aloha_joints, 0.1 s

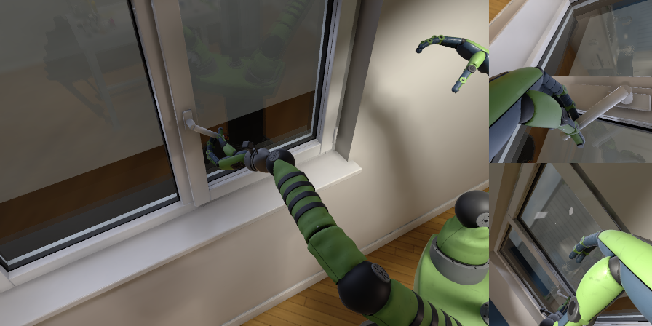R joints -9 -60 -1 126 4 21 42, 288 -307 1582, 74 66 -14, 65 -65 38, 118, tips 15 -28 141, 23 110 144, 6 110 144. L joints -8 57 47 66 67 -41 12, 857 -165 1349, 68 -74 5, -60 -51 62, 18, tips 15 -19 147, 22 -51 141, 6 -53 141. Torso joints 535. Camera 495 628 2095, 23 -67 -71, -96 -29 -4
[-0.146, 0.991, 0.816, 1.161, 1.173, -0.714, 0.218, 0.16, 0.015, -0.019, 0.147, 0.022, -0.051, 0.141, 0.006, -0.053, 0.141, -0.154, -1.049, -0.026, 2.194, 0.074, 0.366, 0.729, 1.00, 0.015, -0.028, 0.141, 0.023, 0.110, 0.144, 0.006, 0.110, 0.144, 0.535]

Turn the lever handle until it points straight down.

[-0.142, 1.006, 0.735, 1.154, 1.012, -0.683, 0.212, 0.03, 0.017, -0.052, 0.145, 0.021, -0.045, 0.138, 0.006, -0.053, 0.140, -0.154, -1.045, -0.026, 2.193, 0.074, 0.364, 0.729, 1.00, 0.015, -0.028, 0.141, 0.023, 0.110, 0.144, 0.006, 0.110, 0.144, 0.535]
